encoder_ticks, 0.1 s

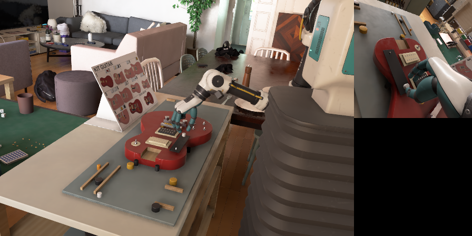R joints -5 13 114 27 -74 -21, 405 -236 93, 0 0 -100, 89 45 0, 23, tips 15 28 124, 24 66 125, 6 66 125, -10 41 61, -22 40 55. Torso joints 444. Base. Camera 349 846 604, 7 -91 -40, -99 -12 9
1992,2196,3347,2351,1210,1812,23,15,28,124,24,66,125,6,66,125,-10,41,61,-22,40,55,444,0,0,2048

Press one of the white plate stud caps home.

2023,2170,3315,2333,1204,1797,23,15,28,124,24,66,125,6,66,125,-10,41,65,-22,40,58,444,0,0,2048
